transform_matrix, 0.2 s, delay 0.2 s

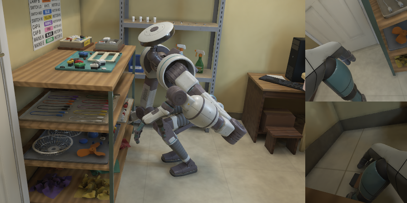R 526 -818 23, 68 -19 -71, -34 -94 -8, 54, tips 21 8 153, 21 110 154, 9 55 93. L 459 575 615, 0 0 -100, -100 0 0, 119, tips 21 14 152, 30 -130 154, 6 -130 154. Base. Camera 897 1788 1308, -32 -88 -36, -94 32 4
right matrix: 0.650 -0.344 0.678 0.526 -0.299 -0.936 -0.187 -0.818 0.699 -0.081 -0.711 0.023; gripper: 0.054; thumb: 0.021 0.008 0.153; index: 0.021 0.110 0.154; middle: 0.009 0.055 0.093
left matrix: 0.000 -1.000 -0.001 0.459 -1.000 0.000 0.001 0.575 -0.001 0.001 -1.000 0.615; gripper: 0.119; thumb: 0.021 0.014 0.152; index: 0.030 -0.130 0.154; middle: 0.006 -0.130 0.154
base: 0.000 0.000 0.000

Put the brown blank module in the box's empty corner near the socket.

right matrix: 0.649 -0.357 0.672 0.520 -0.299 -0.932 -0.207 -0.821 0.700 -0.066 -0.711 0.023; gripper: 0.052; thumb: 0.021 0.009 0.153; index: 0.022 0.107 0.154; middle: 0.009 0.054 0.092
